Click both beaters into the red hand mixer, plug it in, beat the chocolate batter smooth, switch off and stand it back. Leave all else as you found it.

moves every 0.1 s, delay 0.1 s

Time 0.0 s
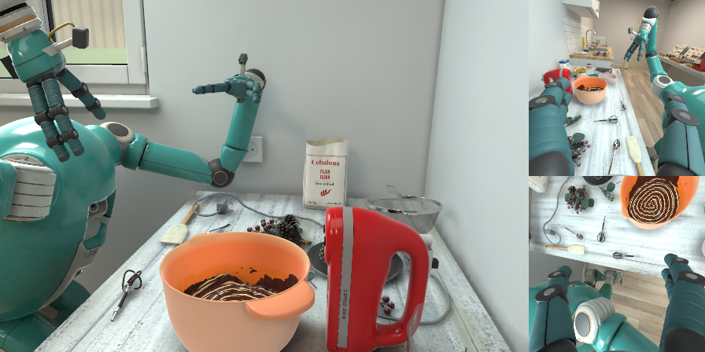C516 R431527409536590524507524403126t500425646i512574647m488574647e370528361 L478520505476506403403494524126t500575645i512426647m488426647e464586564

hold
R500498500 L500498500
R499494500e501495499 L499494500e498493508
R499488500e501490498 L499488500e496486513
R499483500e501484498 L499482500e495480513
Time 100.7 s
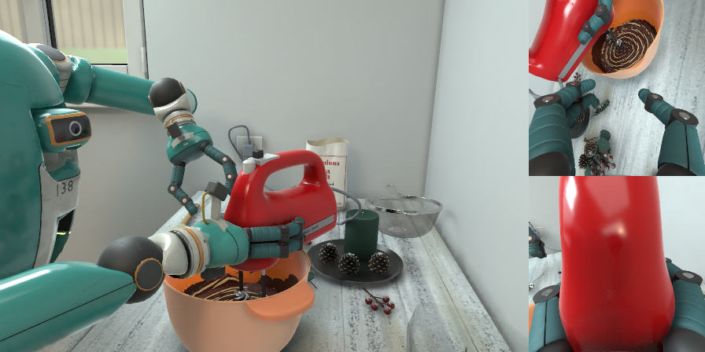C516 R502562396566507574575500433070t500457646i512543647m488545647e410553300 L476562431541573446412546495060t500540646i512462646m488462647e439530536

hold
hold
hold
hold
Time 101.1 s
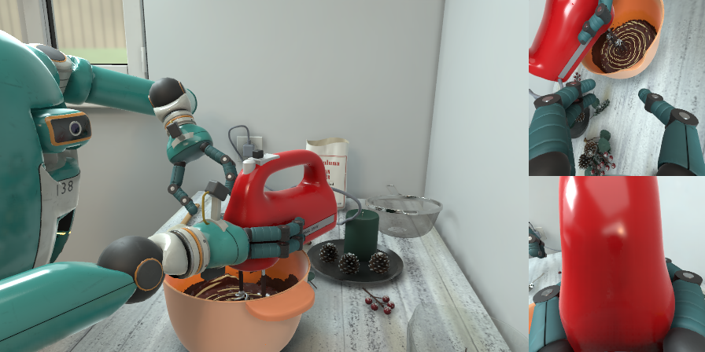C516 R502562396566507574575500433070t500457646i512543647m488545647e410553300 L476562431541573446412546495060t500540646i512462646m488462647e439530536

hold
hold
hold
hold
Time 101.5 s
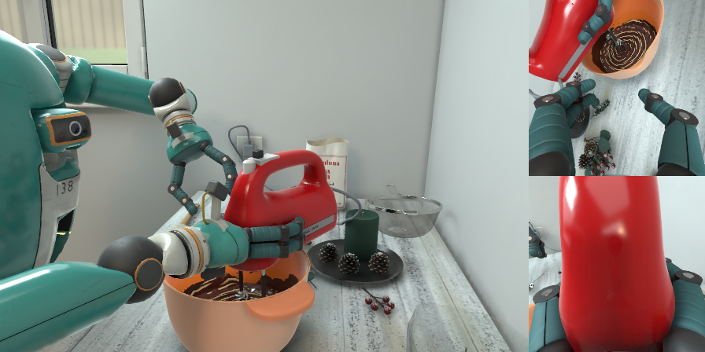C516 R502562396566507574575500433070t500457646i512543647m488545647e410553300 L476562431541573446412546495060t500540646i512462646m488462647e439530536

hold
hold
hold
hold
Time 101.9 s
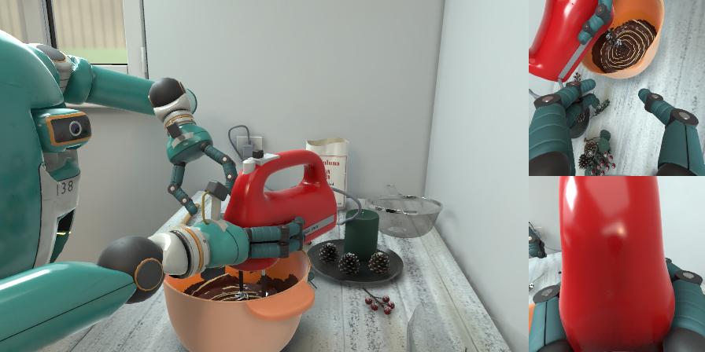C516 R502562396566507574575500433070t500457646i512543647m488545647e410553300 L476562431541573446412546495060t500540646i512462646m488462647e439530536

hold
hold
hold
hold
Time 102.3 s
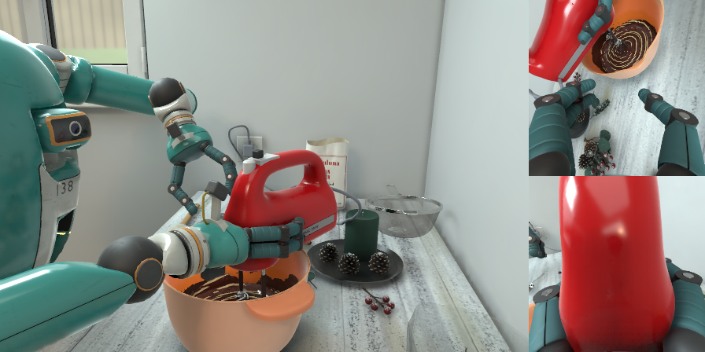C516 R502562396566507574575500433070t500457646i512543647m488545647e410553300 L476562431541573446412546495060t500540646i512462646m488462647e439530536

hold
hold
hold
hold
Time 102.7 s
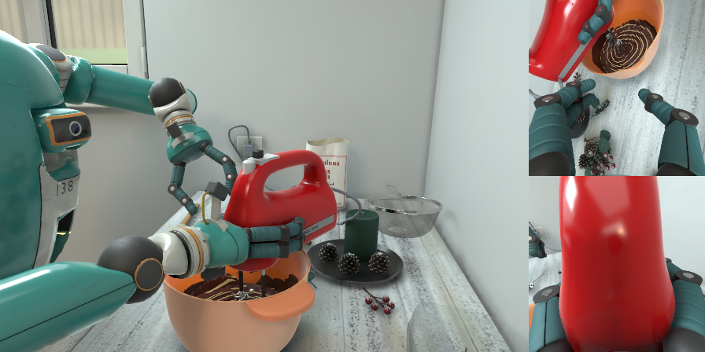C516 R502562396566507574575500433070t500457646i512543647m488545647e410553300 L476562431541573446412546495060t500540646i512462646m488462647e439530536

hold
hold
hold
hold
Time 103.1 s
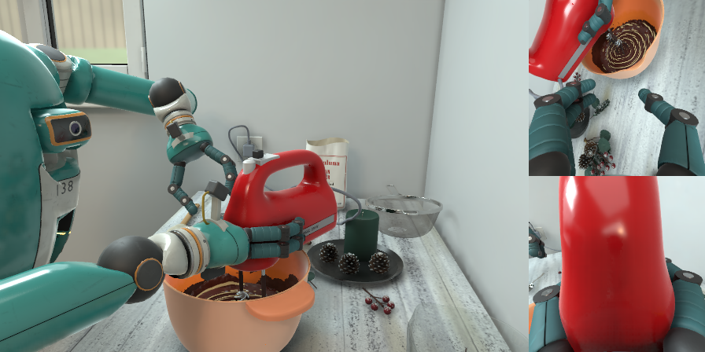C516 R502562396566507574575500433070t500457646i512543647m488545647e410553300 L476562431541573446412546495060t500540646i512462646m488462647e439530536

hold
hold
hold
hold
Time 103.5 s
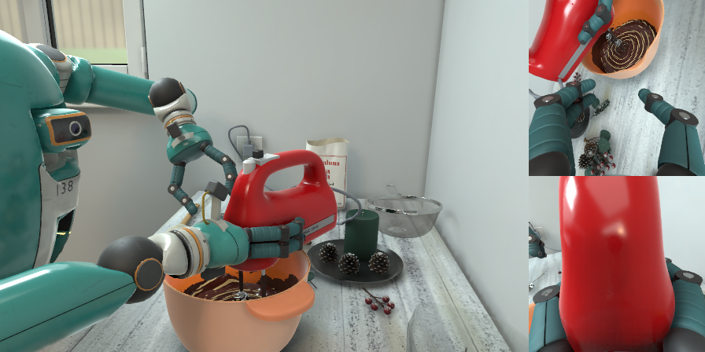C516 R502562396566507574575500433070t500457646i512543647m488545647e410553300 L476562431541573446412546495060t500540646i512462646m488462647e439530536

hold
hold
hold
hold
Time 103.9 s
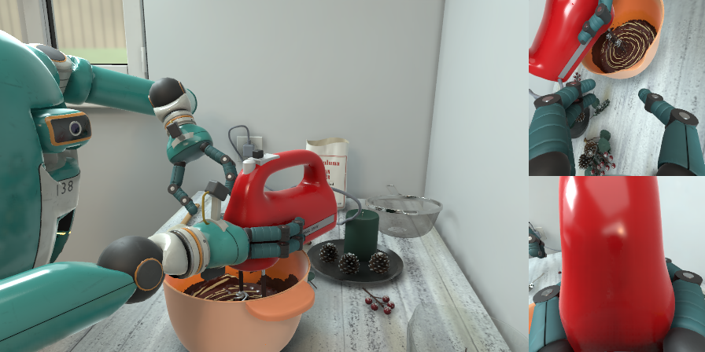C516 R502562396566507574575500433070t500457646i512543647m488545647e410553300 L476562431541573446412546495060t500540646i512462646m488462647e439530536

hold
hold
hold
hold
